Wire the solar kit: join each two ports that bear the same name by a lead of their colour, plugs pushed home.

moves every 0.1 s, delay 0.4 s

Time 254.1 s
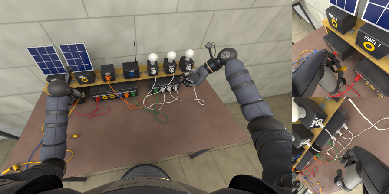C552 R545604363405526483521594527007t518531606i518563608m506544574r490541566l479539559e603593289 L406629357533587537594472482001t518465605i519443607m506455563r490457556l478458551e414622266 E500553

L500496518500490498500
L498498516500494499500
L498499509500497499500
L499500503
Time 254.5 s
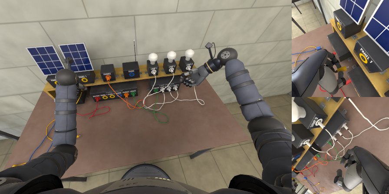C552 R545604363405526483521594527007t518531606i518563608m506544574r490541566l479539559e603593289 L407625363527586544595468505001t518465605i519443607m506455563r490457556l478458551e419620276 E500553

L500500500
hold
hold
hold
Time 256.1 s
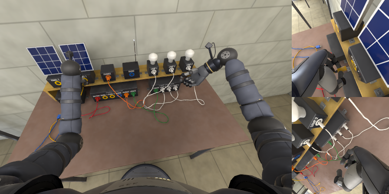C552 R545604363405526483521594527007t518531606i518563608m506544574r490541566l479539559e603593289 L406624372524586545592466517001t518465605i519443607m506455563r490457556l478458551e423615285 E500553

L499499508
L500499508
L501499509t501492496i502510495
L501499510t501490495i502512494
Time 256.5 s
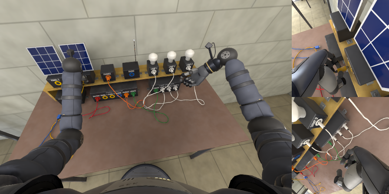C552 R545604363405526483521594527007t518531606i518563608m506544574r490541566l479539559e603593289 L406624375524587544592466518001t518465605i519443607m506455563r490457556l478458551e423613288 E500553

L501499510t502488494i503514492
L502498510t503486492i504516490
L502498511t504484491i504517488
R501501502 L502498512t504483490i504518488
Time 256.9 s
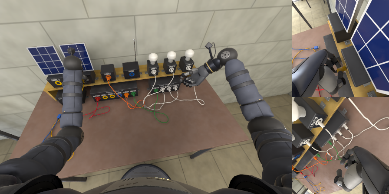C552 R545604363405526484521594528007t518531606i518563608m506544574r490541566l479539559e604594289 L406624378523587544592466518001t517465605i518442607m506455563r490457556l478458551e423612291 E500553

hold
L502498511
hold
hold
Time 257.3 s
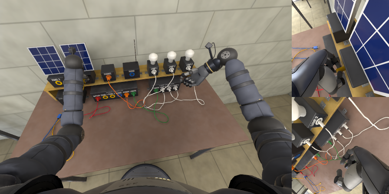C552 R545604363405526484521594528007t518531606i518563608m506544574r490541566l479539559e604594290 L406624379523587544592466519000t516464604i518442607m506455563r490457556l478458551e424611292 E500553

hold
L502499504
L501500497500500500500
R500502503 L501500496
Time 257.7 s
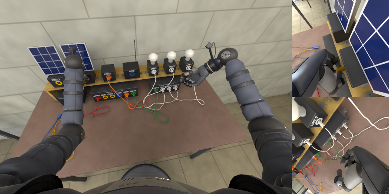C552 R545604363405526484521594528007t518531606i518563608m506544574r490541566l479539559e604594290 L406624379523587544592466519000t515463604i518442607m506455563r490457556l478458551e424611292 E500553

L502499499
L502498506e497495505
R499499500 L501498510t501487493i503514492
L500499506t501496498i501506498
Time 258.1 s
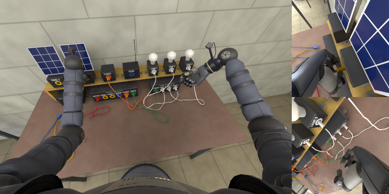C552 R545604363405526483521594527007t518531606i518563608m506544574r490541566l479539559e604593288 L406624377523586545592466519000t517464605i518442607m506455563r490457556l478458551e424612289 E500553

R501502502 L501500501t501501500i500499500
L501500500t502502500i500498500
Lt501504500i500497499
Lt501503500i500499500
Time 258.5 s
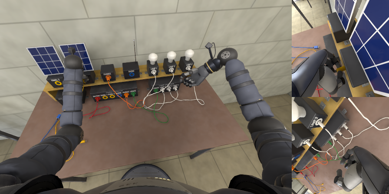C552 R545604363405526483521594528007t518531606i518563608m506544574r490541566l479539559e603594290 L406624379523587544592466520000t516463604i518442607m506455563r490457556l478458551e423611292 E500553

hold
hold
hold
hold
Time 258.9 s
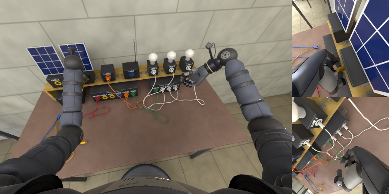C552 R545604363405526483521594527007t518531606i518563608m506544574r490541566l479539559e603594289 L406624378523587544592466519005t517467605i518438607m506455563r490457556l478458551e423612290 E500553

hold
hold
L498491497i500500499
L497482492500501501500
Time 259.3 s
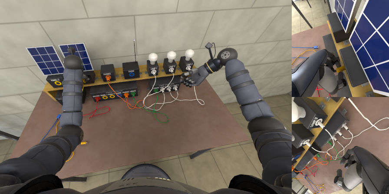C552 R545604363405526483521594527007t518531606i518563608m506544574r490541566l479539559e604594289 L406624378523587544592466519006t518468605i518438607m506455563r490457556l478458551e423612290 E500553

L495480478499503503500m500500501r500500501l500500501
L495485463498505504500t500502501i500498501m500501505r500500503l501502503
L495496453498506505500m500502507r500501503l501503504
L495507450498508506500t500502501m500501507r500502507l500501503e494523459
